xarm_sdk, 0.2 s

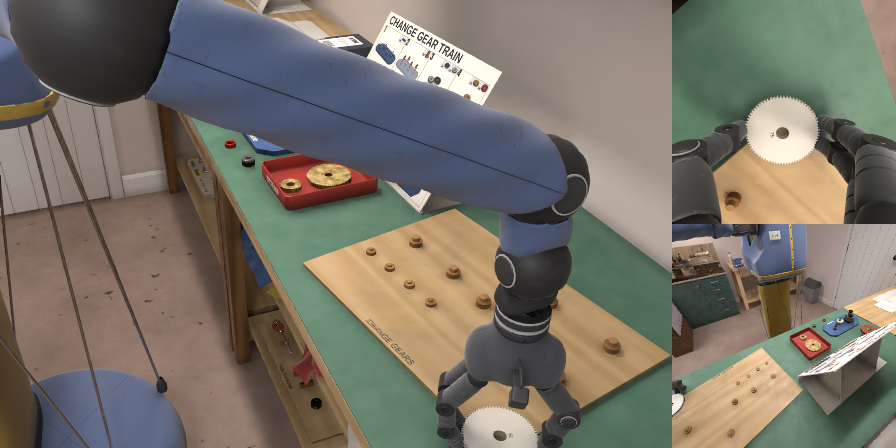R 675 -775 883, 0 1 -100, -88 48 0, 86, tips 0 -58 176, 15 51 178, -15 51 178. Base. Camera 317 -1288 1571, 23 81 -54, 96 -27 1
arm.set_servo_cartesian([675.3, -775.0, 883.1, 180.0, 0.4, -118.6])
arm.set_gripper_position(481)
arm.move_thumb(0.0, -58.0, 176.4)
arm.move_index(15.2, 50.6, 178.1)
arm.move_middle(-15.2, 51.0, 177.8)
base.move(0.0, 0.0, 0.0)

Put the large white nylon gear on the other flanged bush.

arm.set_servo_cartesian([675.8, -775.3, 891.7, 180.0, 0.4, -118.7])
arm.set_gripper_position(391)
arm.move_thumb(0.0, -41.9, 175.5)
arm.move_index(15.2, 39.1, 177.1)
arm.move_middle(-15.2, 38.5, 176.9)
